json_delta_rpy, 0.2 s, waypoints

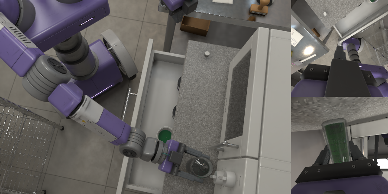R 770 126 215, 79 59 -18, -60 80 0, 60. L 378 295 371, 0 0 -100, 0 -100 0, 0. Camera 675 -11 1040, -22 14 -97, 56 83 0

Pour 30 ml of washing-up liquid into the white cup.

{"right": {"position": {"x": -0.2, "y": 0.0, "z": 0.9}, "rotation": {"roll": 0.0, "pitch": -0.1, "yaw": 0.0}, "grip": 0.53}, "left": {"position": {"x": -0.3, "y": -0.1, "z": 0.2}, "rotation": {"roll": 0.0, "pitch": -0.1, "yaw": 0.0}}}
